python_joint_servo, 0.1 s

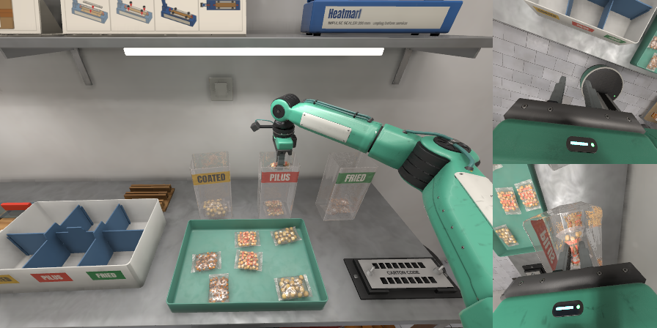R joints 92 33 -86 75 90 -96 -40, 704 -218 1032, 0 -1 -100, 99 -12 0, 16. L joints 134 102 -100 133 102 -113 35, 329 471 1125, 15 0 -99, 2 -100 0, 36. Torso joints 630. Base. Head -9 34. Camera 142 -12 1439, 81 -12 -57, -15 -99 0
right.servo_j([1.608, 0.577, -1.495, 1.318, 1.571, -1.675, -0.706])
right.gripper.move(0.016)
left.servo_j([2.336, 1.775, -1.744, 2.320, 1.787, -1.966, 0.617])
left.gripper.move(0.036)
torso.move(0.630)
base.move(0.000, 0.000, 0.000)
head.move(-0.150, 0.601)

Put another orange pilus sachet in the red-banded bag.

right.servo_j([1.575, 0.580, -1.500, 1.324, 1.550, -1.646, -0.704])
